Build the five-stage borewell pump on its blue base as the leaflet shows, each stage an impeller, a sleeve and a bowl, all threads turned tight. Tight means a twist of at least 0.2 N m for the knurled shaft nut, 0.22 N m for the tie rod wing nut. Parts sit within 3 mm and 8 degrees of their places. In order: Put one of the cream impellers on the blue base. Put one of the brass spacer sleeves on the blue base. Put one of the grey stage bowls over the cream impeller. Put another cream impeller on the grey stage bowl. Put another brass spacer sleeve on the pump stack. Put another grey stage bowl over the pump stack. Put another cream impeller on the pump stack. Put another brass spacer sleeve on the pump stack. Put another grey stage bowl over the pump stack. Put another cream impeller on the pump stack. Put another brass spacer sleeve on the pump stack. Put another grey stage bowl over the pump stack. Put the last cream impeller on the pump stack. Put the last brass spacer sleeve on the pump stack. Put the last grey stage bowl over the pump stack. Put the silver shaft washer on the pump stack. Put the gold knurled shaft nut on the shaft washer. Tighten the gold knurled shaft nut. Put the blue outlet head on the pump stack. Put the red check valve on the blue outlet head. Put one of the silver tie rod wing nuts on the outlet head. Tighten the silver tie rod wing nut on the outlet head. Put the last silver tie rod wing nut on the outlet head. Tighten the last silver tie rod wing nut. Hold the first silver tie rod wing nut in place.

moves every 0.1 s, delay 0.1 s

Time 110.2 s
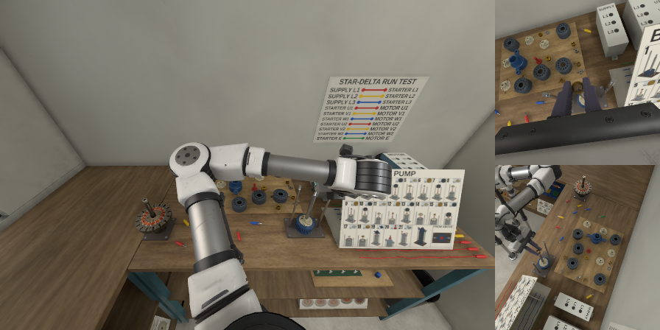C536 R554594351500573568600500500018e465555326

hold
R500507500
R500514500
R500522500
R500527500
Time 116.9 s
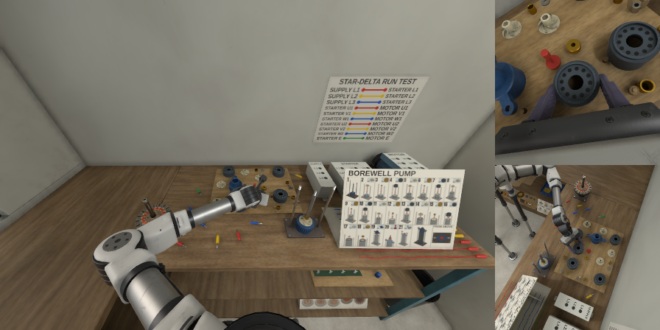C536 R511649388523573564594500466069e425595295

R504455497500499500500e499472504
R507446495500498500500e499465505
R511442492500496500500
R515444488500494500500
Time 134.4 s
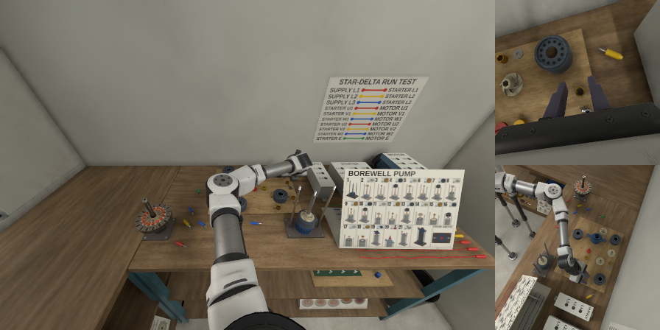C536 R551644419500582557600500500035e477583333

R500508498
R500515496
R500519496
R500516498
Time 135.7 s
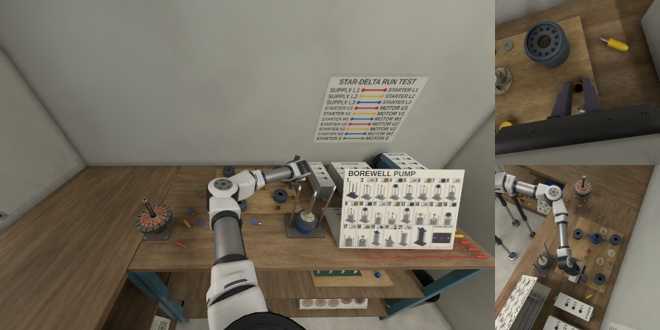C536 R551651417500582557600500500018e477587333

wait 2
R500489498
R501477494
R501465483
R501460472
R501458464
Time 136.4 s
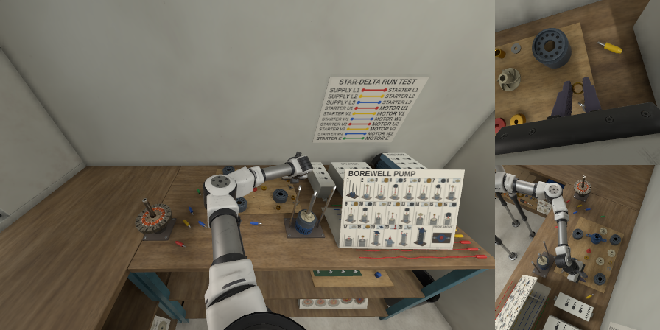C536 R551641413500582558600500500018e473581332

R501459462
R502461460
R502463458
R502464457
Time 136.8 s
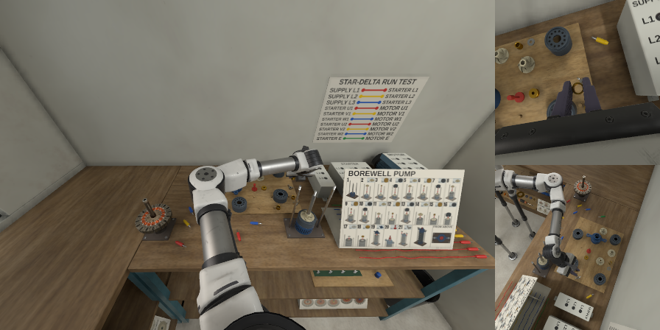C536 R552627400500582558600500500018e468574330

R502464456
R503465456
R503467455
R503468454
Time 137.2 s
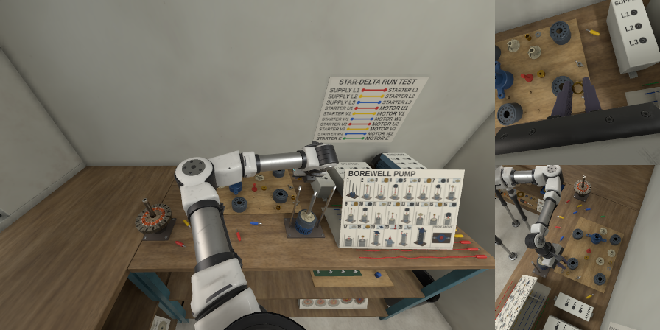C536 R552612382500582558600500500018e463565328

R503469453
R503471451
R503475452
R504483460
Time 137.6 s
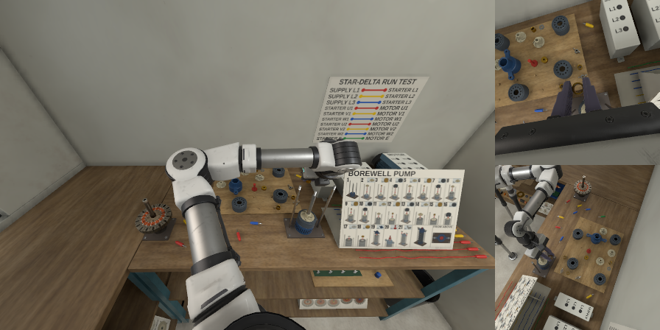C536 R553599364500582558600500500018e462557325

R504491471
R503497485
R501499494
hold
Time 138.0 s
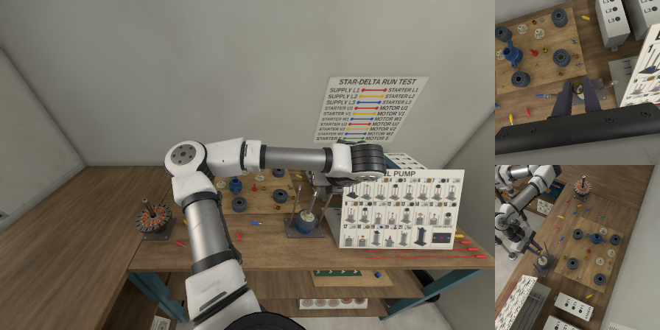C536 R554594351500582558600500500018e464553325

hold
hold
R501508501
R501516501
R500524501
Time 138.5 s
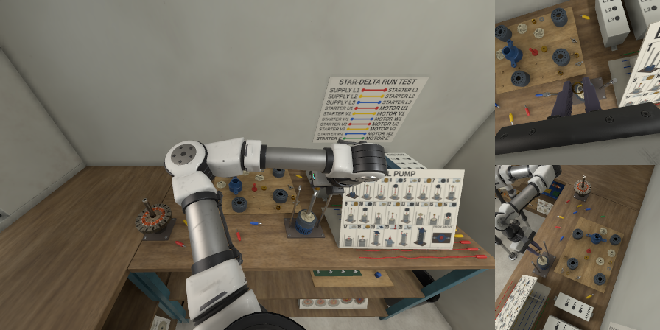C536 R554595351500582557600500500018e464553325

R500529500
R500538500
R500545500
R500549500
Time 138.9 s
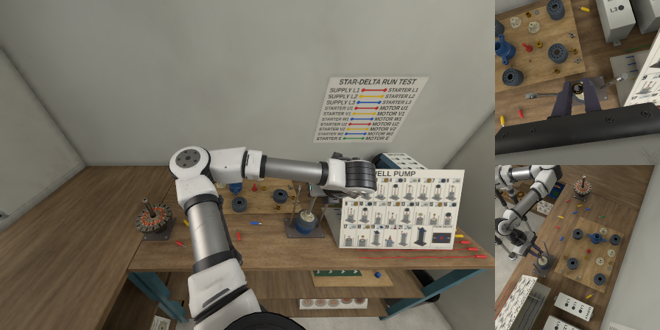C536 R554609351500582557600500500018e464560327

R500548500
R500538500
R500524500500500500512
R501510500
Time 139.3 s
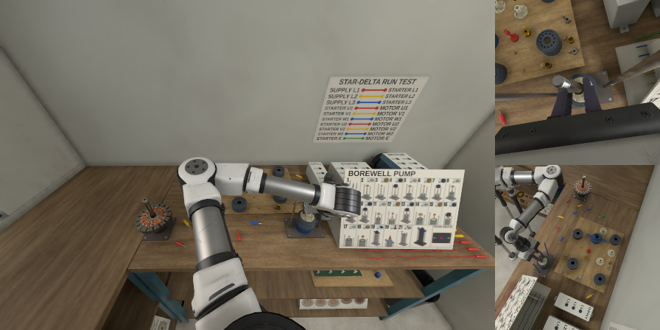C536 R554626351500582557600500500018e465568329

R500503500
hold
hold
hold
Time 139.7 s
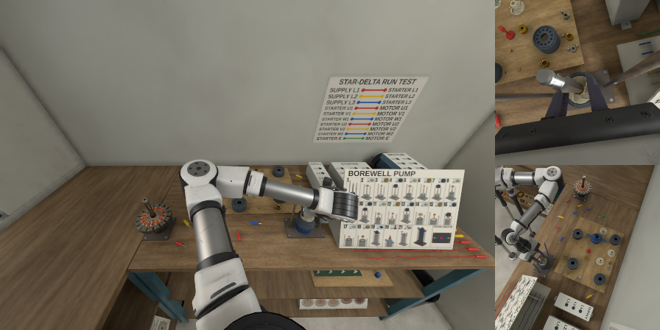C536 R554628351500582557600500500031e465568329

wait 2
R500495488
R499489475
R494479462
R487472458500498500500e496480495
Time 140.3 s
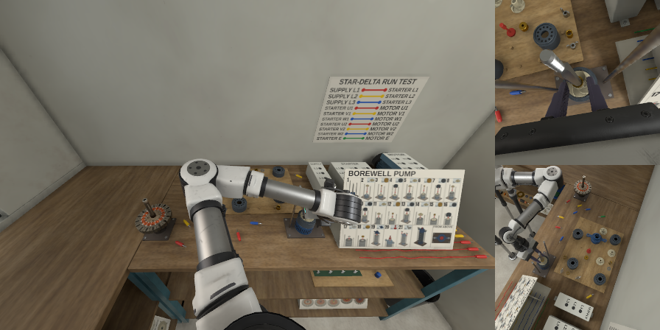C536 R554626346500582557600500500031e465567329

R473466467500494500500e484463485
R461466483500491500511e471463476
R452473504499488500500e459476470
R448484519499486500540e455492469
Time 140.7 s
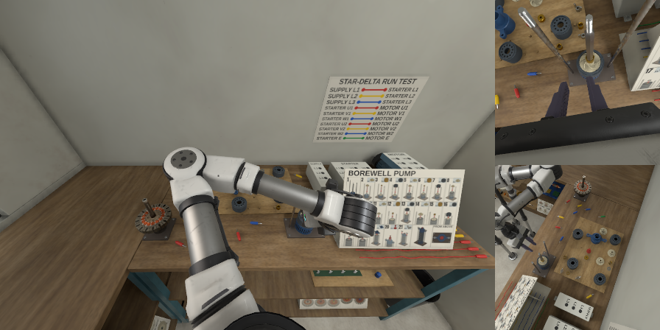C536 R544613334497581558600500507031e459556323

R447495531499484500540e458502471
R448503535500484501540e465507475
R451510537500484501533
R453516537500485501500
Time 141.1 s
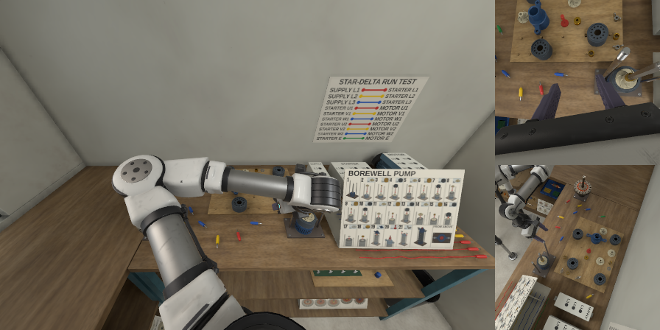C536 R524610345485582555596500527067e442555312

R455522537500485500500
R457526536501485500500
R460530534501484500500
R462533533500485500500
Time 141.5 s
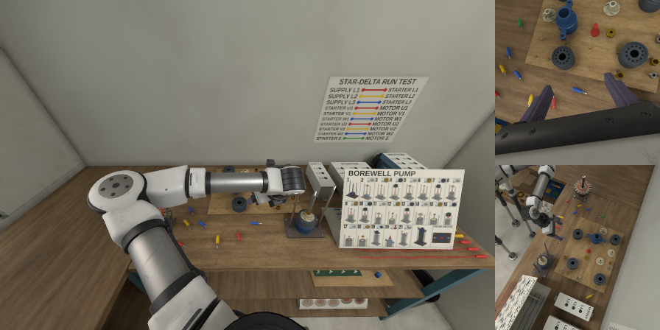C536 R506618360474582550589500546086e434560306

R464537531500487500500
R467540528501489500500
R475537521501493500500
R483530515
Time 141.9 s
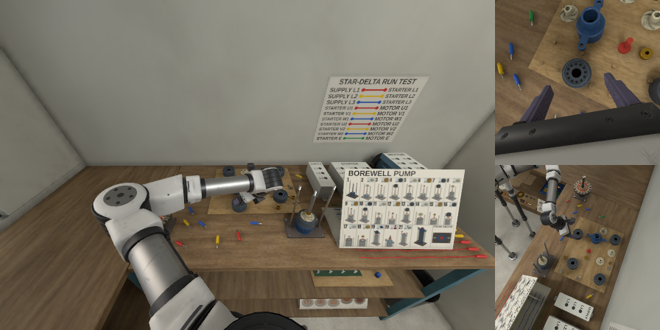C536 R490635373464582544577500564086e432570306

R492517508
hold
hold
hold
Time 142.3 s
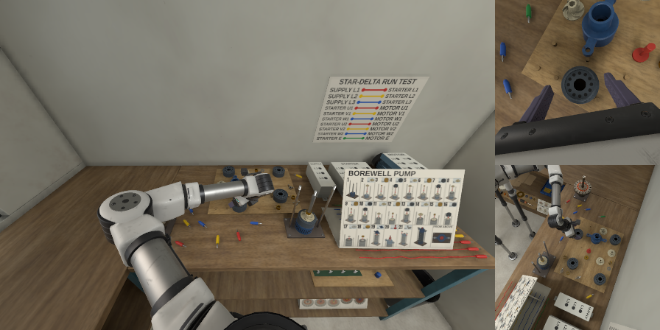C536 R487641376464582544577500564086e432573306

R500500500
R500502500
R500510502
R500519503500499501500
R500523502
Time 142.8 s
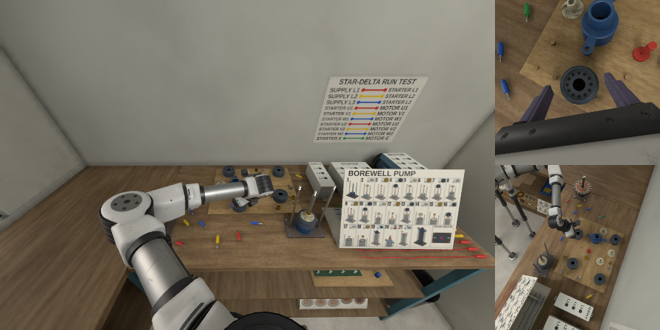C536 R487643376464582544577500564086e432573306

R500520501500500500500
R499512500
hold
hold
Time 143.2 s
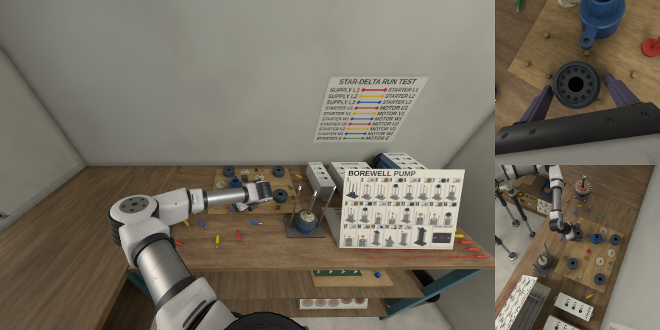C536 R487650377463582544576500565086e433578307

R501500500500500500470
hold
hold
hold
hold
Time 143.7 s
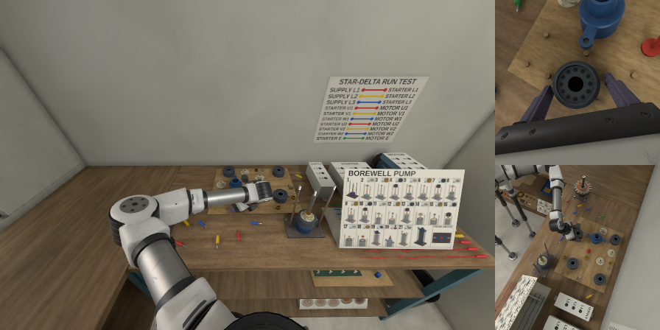C536 R487650377463582544576500565076e433578307

hold
hold
hold
R500488499
R500473497
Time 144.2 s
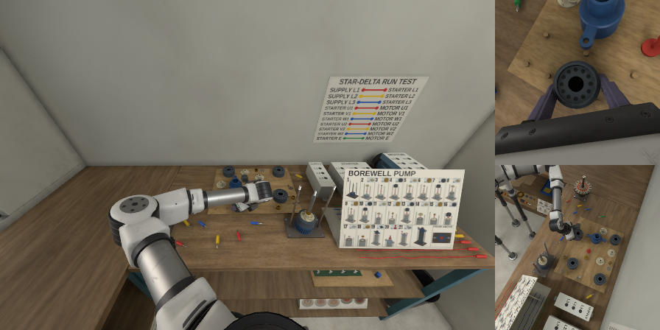C536 R487650377463582544576500565069e433578307

R501457491
R503449484500501500500
R507446480500503500500
R511446479500506500500
